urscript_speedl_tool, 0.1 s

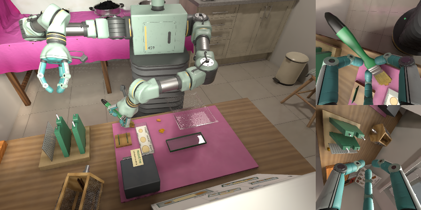R -340 398 517, 1 74 -67, 8 -67 -74, 20, tips 0 -18 146, 15 9 147, -15 9 147. L -176 641 619, -50 84 23, 51 8 86, 30, tips 0 24 132, 17 -11 130, -21 -12 132. Base. Camera 688, 1 67 74, 100 -1 0

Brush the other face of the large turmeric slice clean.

speedl(in_tool([0.000, 0.000, 0.000, 0.00, 0.00, 0.00]), a=5) # right
rq_move(220) # right
set_thumb([0.000, 0.000, 0.000]) # right
set_index([0.000, 0.000, 0.000]) # right
set_middle([0.000, 0.000, 0.000]) # right
speedl(in_tool([0.053, -0.001, 0.041, 0.00, 0.00, 0.00]), a=5) # left
rq_move(228) # left
set_thumb([0.000, 0.000, 0.000]) # left
set_index([0.000, 0.000, 0.000]) # left
set_middle([0.000, 0.000, 0.000]) # left
set_base([0.000, 0.000, 0.00])
